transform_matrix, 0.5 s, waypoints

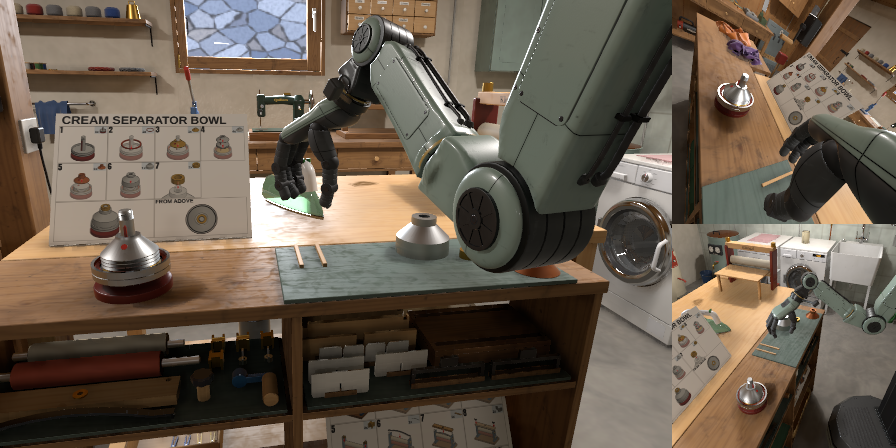R 615 -51 1021, 1 1 -100, 95 30 1, 62, tips 20 16 149, 28 97 150, 5 97 150, -16 98 146. Camera -19 345 1199, 77 -56 -30, -58 -81 2
matrix: -0.298 0.955 0.010 0.615 0.955 0.298 0.007 -0.051 0.003 0.011 -1.000 1.021; gripper: 0.062; thumb: 0.020 0.016 0.149; index: 0.028 0.097 0.150; middle: 0.005 0.097 0.150; ring: -0.016 0.098 0.146

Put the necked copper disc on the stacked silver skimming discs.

matrix: 0.047 0.999 0.005 0.518 0.999 -0.047 0.002 -0.224 0.003 0.005 -1.000 1.006; thumb: 0.020 0.015 0.149; index: 0.028 0.098 0.150
